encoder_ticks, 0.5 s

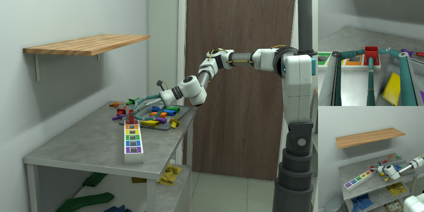R joints 93 36 -113 116 6 -61 -142, 727 12 82, 85 26 -46, 4 -90 -43, 31, tips 0 -27 198, 25 15 199, -9 5 195. Torso joints 261. Base. Camera 292 1532 567, 20 -94 -27, -98 -21 1
3108,2454,762,3368,2116,1356,437,31,0,-27,198,25,15,199,-9,5,195,261,0,0,2048

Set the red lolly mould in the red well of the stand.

3096,2452,758,3360,2100,1359,444,16,0,-18,196,15,2,195,-9,5,195,261,0,0,2048
